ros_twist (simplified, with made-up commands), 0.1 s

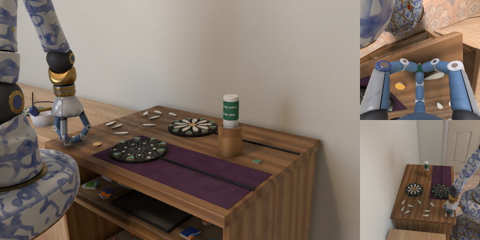R 306 140 4, 0 0 -100, 76 64 0, 9, tips 0 -14 131, 11 6 131, -11 5 131. Base. Camera -233 -760 391, 72 62 -31, 65 -76 -3

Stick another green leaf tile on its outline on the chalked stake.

twist: {linear: {x: 0.015, y: -0.080, z: 0.111}, angular: {x: 0.00, y: 0.00, z: -0.74}}
gripper: {position: 0.000}
thumb: {thumb_x: 0.000, thumb_y: 0.000, thumb_z: 0.000}
index: {index_x: 0.000, index_y: 0.000, index_z: 0.000}
middle: {middle_x: 0.000, middle_y: 0.000, middle_z: 0.000}
cmd_vel: {linear: {x: 0.000, y: 0.000}, angular: {z: 0.00}}
